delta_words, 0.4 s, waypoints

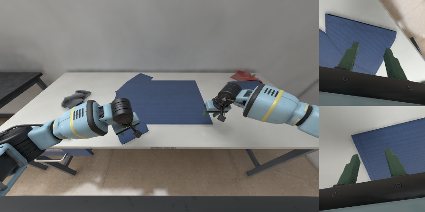R 294 496 410, -1 97 23, -100 -1 -1, 50. L -162 495 302, -13 97 19, -84 -1 -55, 50. Base. Head 0 46. Camera 1367, 0 72 70, 100 0 0

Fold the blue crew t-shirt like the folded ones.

R down 23 away 3 tipaway 1 L right 1 down 25 away 2 tipaway 1 B500500500 E500500
